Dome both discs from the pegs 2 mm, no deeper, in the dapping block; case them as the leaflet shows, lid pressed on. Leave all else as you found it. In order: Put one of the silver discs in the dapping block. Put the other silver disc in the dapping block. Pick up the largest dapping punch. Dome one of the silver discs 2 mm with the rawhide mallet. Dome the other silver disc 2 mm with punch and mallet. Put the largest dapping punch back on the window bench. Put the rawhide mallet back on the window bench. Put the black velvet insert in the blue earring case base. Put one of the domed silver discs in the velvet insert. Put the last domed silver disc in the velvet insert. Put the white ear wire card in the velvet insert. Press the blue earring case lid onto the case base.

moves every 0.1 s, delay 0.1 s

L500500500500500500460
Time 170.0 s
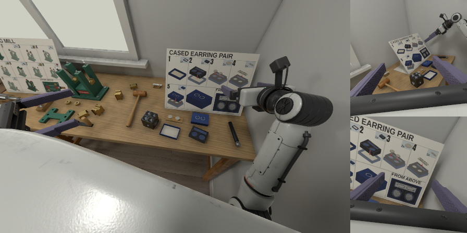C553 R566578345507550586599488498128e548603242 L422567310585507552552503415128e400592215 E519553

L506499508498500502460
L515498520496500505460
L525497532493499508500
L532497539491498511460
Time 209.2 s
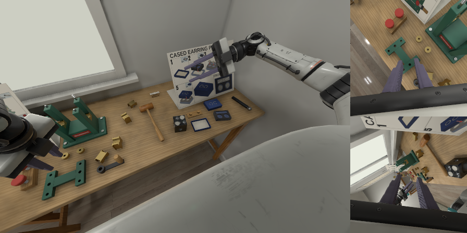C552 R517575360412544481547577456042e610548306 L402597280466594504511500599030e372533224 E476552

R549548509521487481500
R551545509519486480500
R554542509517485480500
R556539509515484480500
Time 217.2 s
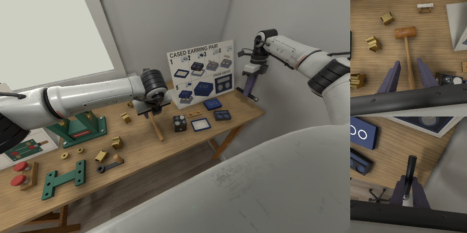C552 R601611376512598483583500556018e602543313 L471612341480591537588500547044e422542275 E476552

L498529502501501500500
L500525501
L500519500500501499500
L500514500
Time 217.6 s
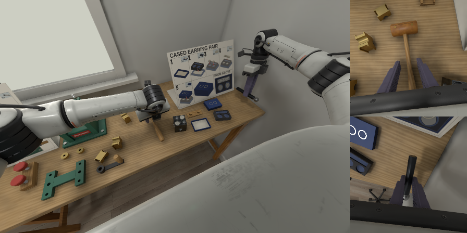C552 R601611376512598483583500556018e602543313 L470624342480591538589500546044e422547275 E476552

L499510499
L500506499
L500502500
hold
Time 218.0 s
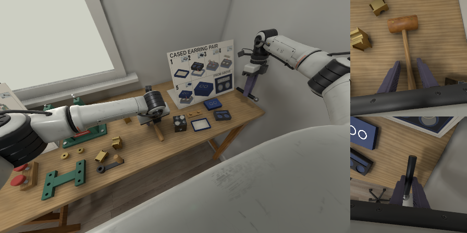C552 R601611376512598483583500556018e602543313 L470628341481591538589500545044e423549275 E476552

hold
L500500500500500500460
L500500500500500500460
L500500500500500500460
L500500500500500500460
L500500500500500500479
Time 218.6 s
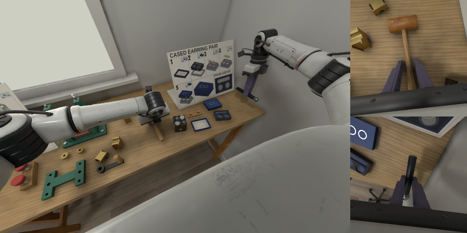C552 R601611376512598483583500556018e602543313 L470628342481591538589500545013e423549275 E476552

hold
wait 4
R484497495500495505500 L500495500
R466495490501490510500 L500489500e498489501
R454492486502487513500 L499480500e497487501
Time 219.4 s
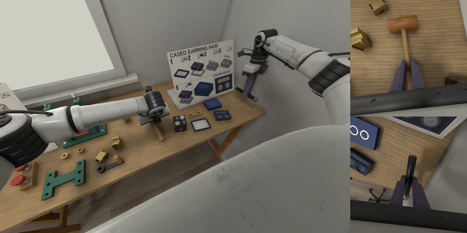C552 R596611375508598484580504560018e605543311 L470627341481591537589500545012e422547275 E476552

R446491483502485515500 L501472498501501498500e491485499
R441491481503484515500 L506461495503505490500
R440491481504484515500 L511452492504508481500
R441490481505485515500 L513448488504510478500
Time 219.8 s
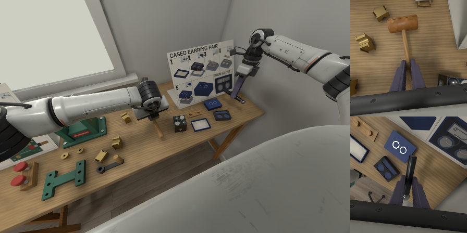C552 R572608368490599489562515577018e610543306 L472613340493591540591489541012e411541271 E476552

R441491482506485515500 L515449487504510478500
R441492482506484514500 L516452486504510477500
R440493482507484514500e501500499 L517456484504510477500
R440494482509484515500 L516458483504510477500
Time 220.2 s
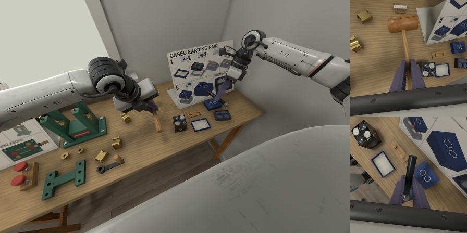C552 R547605360472596494538517591018e611544305 L478591334531585543586456525012e395541260 E476552

R442494482510484515500 L517460482504510477500
R445496483511484515500 L517462481504510477500
R449498485512485515500 L516465480504510477500
R457500488509489511500 L515468480505510477500
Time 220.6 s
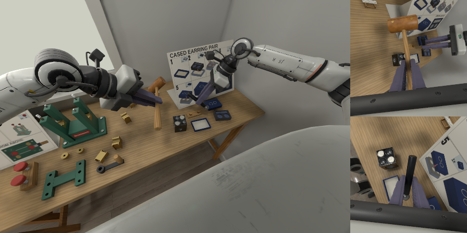C552 R522603353453588499512507599018e611546304 L486574326564566539568428510012e387549250 E476552

R468502491506493507500 L515471480505510477500
R482502495 L514474481504510477500
L514476481503510477500
L513479481504510477500
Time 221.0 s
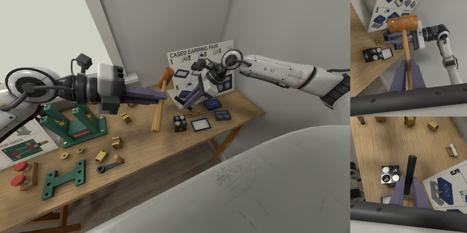C552 R510604349445584501503500600018e609548306 L492562317588537530540408496012e386563242 E476552

L512482481504510477500
L510485482504510477500
L508488484504509478500
L507493485503508482500
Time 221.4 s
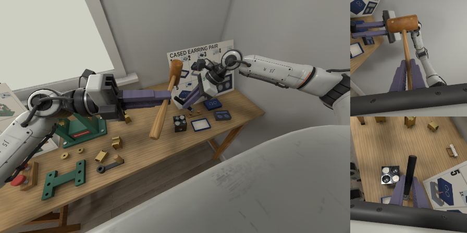C552 R510604349445584501503501600018e609548306 L497555309599502517504401488012e394581237 E476552

L507497487503505488500
L504499492502502494500
L502500496501501498500
hold
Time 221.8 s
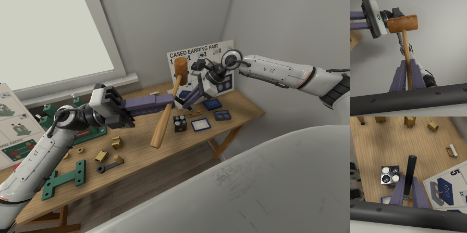C552 R511604349445584501503501600018e609548306 L499553304599486511488402485012e399587235 E476552

hold
R500489497501499510500
R500480494501499519500
R499479492501500522500
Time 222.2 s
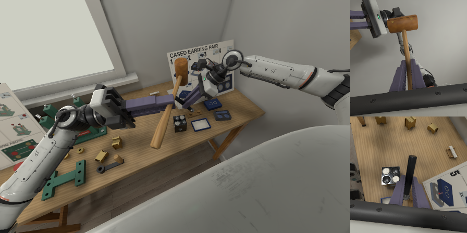C552 R511601349437578502502500600018e615547301 L499554304599487510488402485012e399587235 E476552

R496484490500500522500
R494489489500500522500
R494492489501500522500
R495496489501500521500
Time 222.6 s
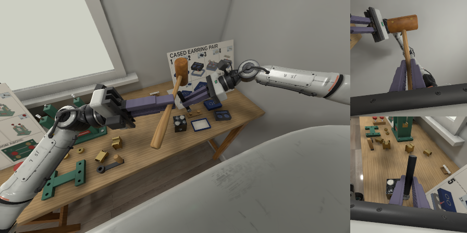C552 R508595344415553502503500600018e621544293 L499554304599487510488402485012e399587235 E476552

R497500489500499521500
R498502491501499522500
R500504493501500521500 L501501502499500500500
R500504496501501513500 L507509514493501505500
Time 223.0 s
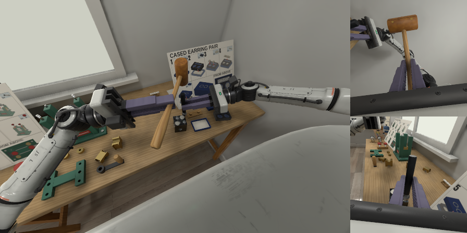C552 R507596340403523502502500600018e621550291 L499554304599487510488402485012e399587235 E476552

R499503498 L512518524487501509500
R498503499 L509524520491500507500
R499503499 L504526510497499503500
L501521502
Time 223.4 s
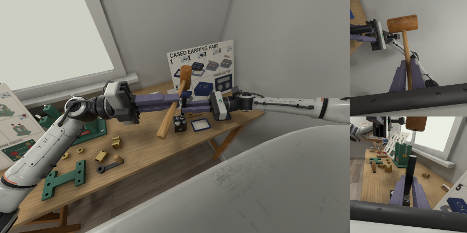C552 R507598339401515503503499600018e621552290 L503562312599498510498400499012e400583242 E476552

L500514500
L500508500
hold
L500499500
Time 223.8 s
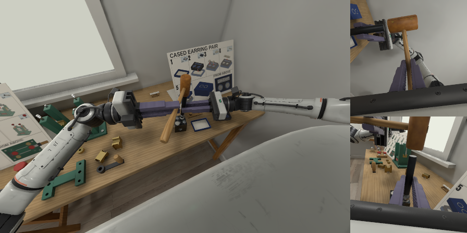C552 R507598339401515503503499600018e621552291 L503568313599498511498400500012e401585241 E476552

hold
hold
hold
hold
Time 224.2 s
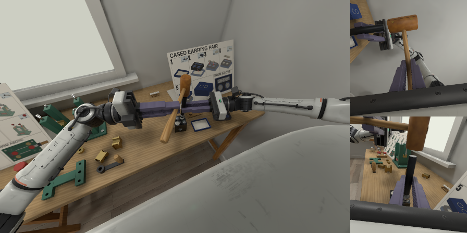C552 R507598340401515503503499600018e621552291 L503568313599498511498400500012e401585241 E476552

hold
R500502499499499499500 L498478500507500495500
R500502499498499498500 L497458499513501490500
L499457497513501490500
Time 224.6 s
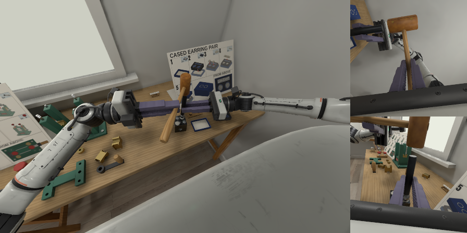C552 R507598339401516502502499600018e621552291 L502561313599493510493400493012e402586242 E476552

L501478498
L505546504487500510500
L505595507474500520500
L498519502495500503500
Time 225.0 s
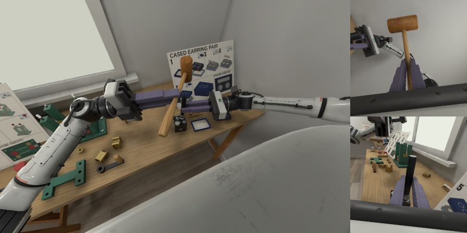C552 R507598339401516502502500600018e621552291 L504568313600499510499400500012e401585242 E476552

L493423496522499484500
L495423494520499486500
L500480498505500497500
L505559505483500513500
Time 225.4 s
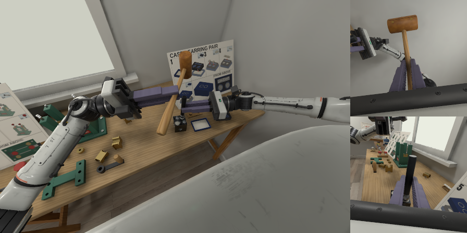C552 R507598339401516502502500600018e621552291 L502551312598484509486403482013e403586243 E476552

L506600507472500521500
L498519502495500503500
L493423496522499484500
L495423494521499485500
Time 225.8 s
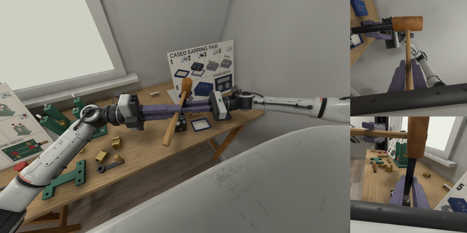C552 R507598339401516502502500600018e621552291 L503564313599494510494400495012e403585242 E476552

L500480497505500496500
L505559504483501512500
L506600507472500522500
L498519502496499504500e500502497
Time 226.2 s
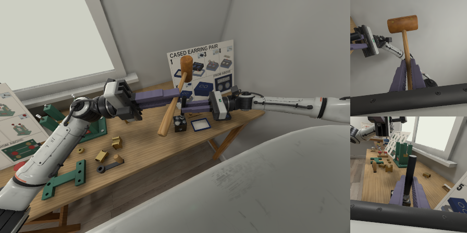C552 R507598339401516502502500600018e621552291 L503569313600499510499400501012e401584242 E476552

L493424497522499484500e510508501
L495423495520499486500e508502505
L500480498505499498500e500498502
L505560505483500513500
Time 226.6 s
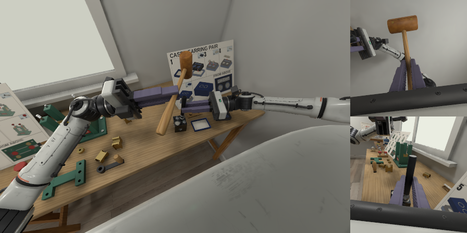C552 R507598339401516502502500600018e620552291 L502551312598484509486403482012e404586243 E476552

L506600507471500521500
L499518502495500503500
L493424497522499484500
L495423495521499486500
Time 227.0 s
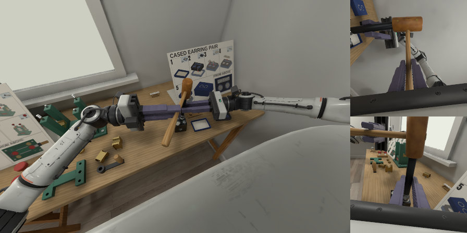C552 R507598339401516502502500600018e621552291 L503565313599493509493400495013e403586242 E476552

L500480497505499498500
L505559504483500513500
L505600507471500521500
L498519502495500503500
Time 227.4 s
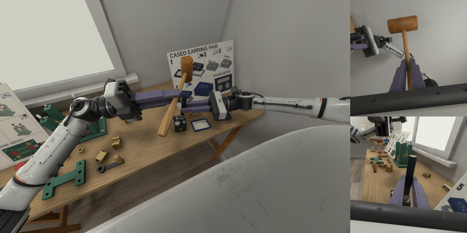C552 R507598339401516502502500600018e621552291 L504569313600499510499400500012e401584242 E476552

L493424497522498485500
R500501500500500500500 L496423495521499486500
L500480497505500497500
R500501500 L505559504483500513500
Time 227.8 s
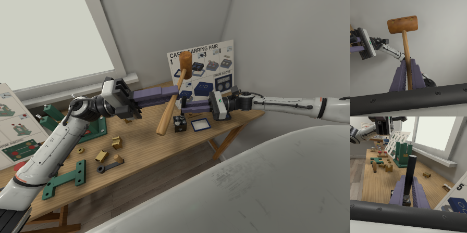C552 R507598339401516502502500600018e620552291 L502551312598484508485403482013e403585243 E476552

L505600507472500521500
L498519503495500503500
L494425497521498485500e509507501
L496423494520499486500
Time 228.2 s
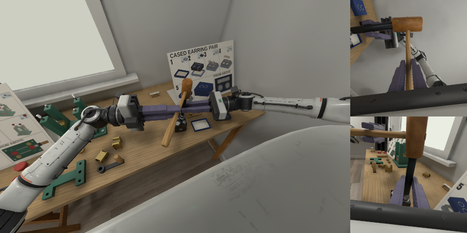C552 R507598339401516502502500600018e621552291 L503565313599493509493400495013e403586242 E476552

L500480497505500497500
L505559505483500513500
L505600508472500522500
L498519502496500504500
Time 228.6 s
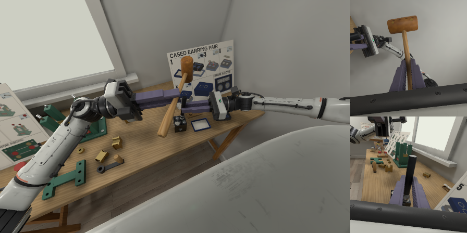C552 R507598339401516502502500600018e621552291 L504569313600499510499400501012e401584242 E476552

L493429497520498486500
L496447496513499491500
L500512500496500504500
L502537503490500508500
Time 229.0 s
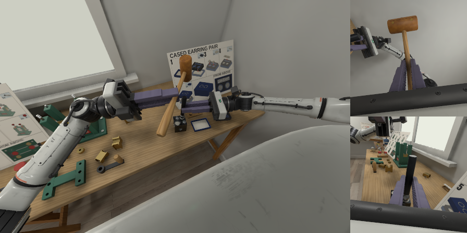C552 R507598339401516502502500600018e620552291 L502558312599489509490401489012e402585242 E476552

L502529502492500506500
L501515501496500504500
hold
L500500500
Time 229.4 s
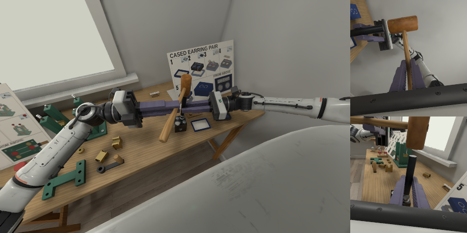C552 R507598339401516502502500600018e621552291 L503568313599499510499400500012e400584242 E476552

hold
L500496500502500498500
L499478499507499494500
R500502500500501499500 L498460497512498490500
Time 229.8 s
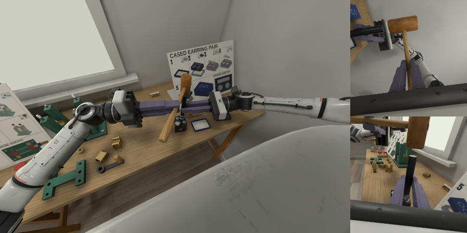C552 R507598339401516502502500600018e621552291 L503564313599494510495400495012e401585242 E476552

L499458496513498490500
L500478498
L505546504487501509500
L506595508473501520500
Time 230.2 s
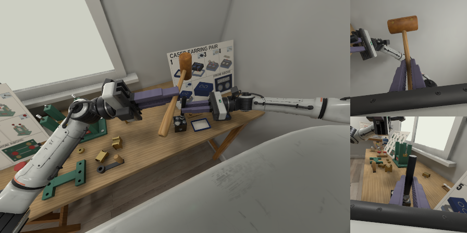C552 R507598339401516503503500600018e621552291 L503562313599493511493400493012e401585242 E476552

L499519502495500503500
L492423496523499484500
L495423494521499485500
L500480498505499497500
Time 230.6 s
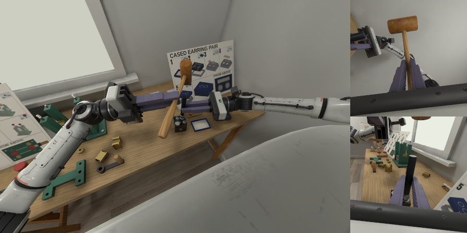C552 R507598339401516503503500600018e621552291 L502551312598483510485403482012e403586242 E476552

L505560505483500513500e493497496
L506601507471501522500
L499519501495500503500
L493423496523499483500
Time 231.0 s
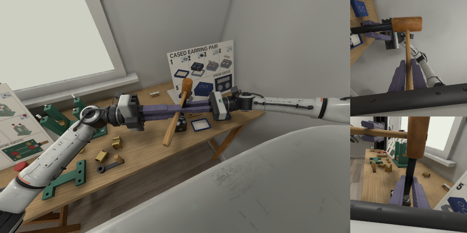C552 R507598339401516503503500600018e621552291 L503570314599497511497400500012e401586241 E476552

L495423494521499485500
L499479498505500497500
L504559505483500513500
L506601507472500521500
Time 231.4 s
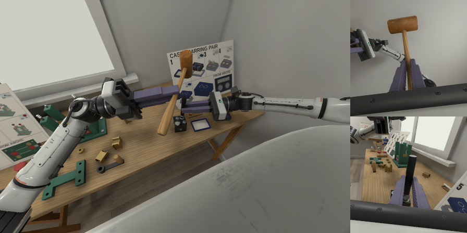C552 R507598339401516503503500600018e621552291 L503562313599493511494400493012e401585242 E476552

L499519502495500503500
L493423496522499485500
L495423494521499486500
L500479497505500497500
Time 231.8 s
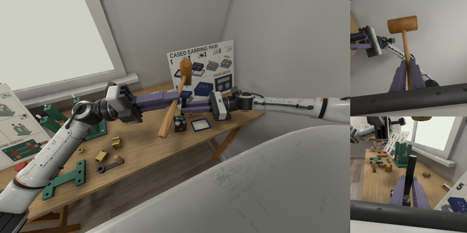C552 R507598339401516503503500600018e621552291 L502551312598484510486403482012e403586242 E476552

L505560505483500513500
L506601508472500521500
L499519502495500503500
L492423496522499484500e511510500
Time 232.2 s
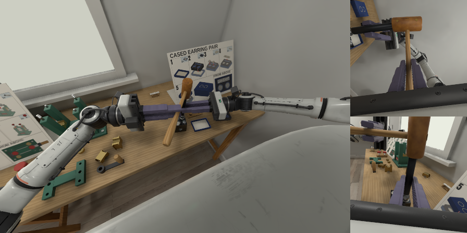C552 R507598339401516503503500600018e621552291 L504570314599498512498400500013e401584241 E476552

L494423494521500485500e511508503
L500480497506500496500e503502501
L505559505483500512500
L506600508471500521500
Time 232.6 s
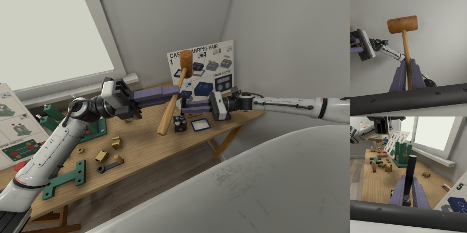C552 R507598339401516503503500600018e621552291 L503562313599493511494400493012e401585242 E476552

L499519502495500504500
L493423496523499484500
L495423493521499485500
L499480497505500497500
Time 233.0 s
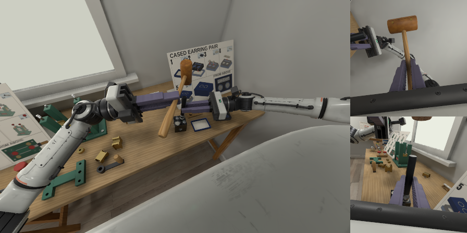C552 R507598339401516503503500600018e621552291 L502551312598483510485403482012e403586242 E476552

L505560505483500513500
L506601508472500521500
L499519502495500503500
L492423496522499484500
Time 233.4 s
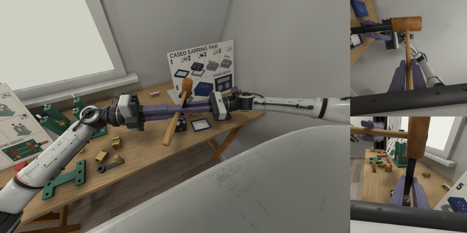C552 R507598339401516503503500600018e621552291 L503570314599498512498400500013e401585241 E476552

L495423493521499485500
L500480497506500497500
L505560505483500513500
L506600508471500521500
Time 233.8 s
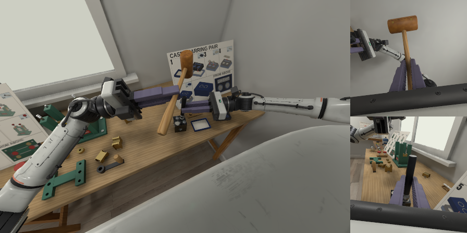C552 R507598339401516503503500600018e621552291 L503562313599494511495400493012e400584242 E476552

L499518502495500503500
L493424496522499484500
L495423494521499485500
L499480497505500497500
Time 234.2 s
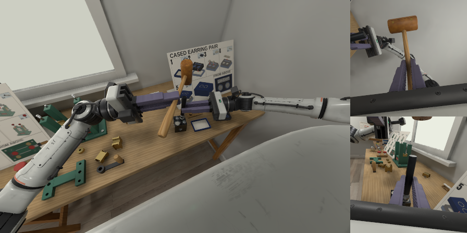C552 R507598339401516503503500600018e621552291 L502552312598483510485403482013e402585242 E476552

L504559505483500513500e495498497
L506601508472500521500e493495498
L500519501496500503500
L493424496521499485500
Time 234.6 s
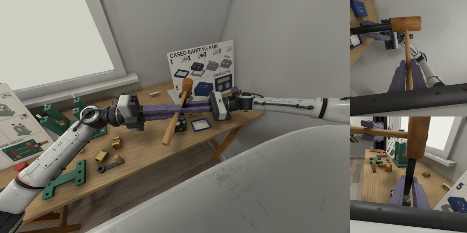C552 R507598339401516503503500600018e621552291 L503570313599497511497400499013e401586241 E476552

L495423494520499486500
L500480498505499497500
L505560505483500513500
L506600508472500521500
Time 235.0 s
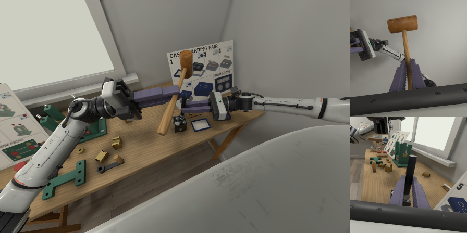C552 R507598339401516503503500600018e621552291 L503562313599494511494400493012e401584242 E476552

L499518502495500503500
L493429497520499486500
L495447496514499492500
L500512500496499504500
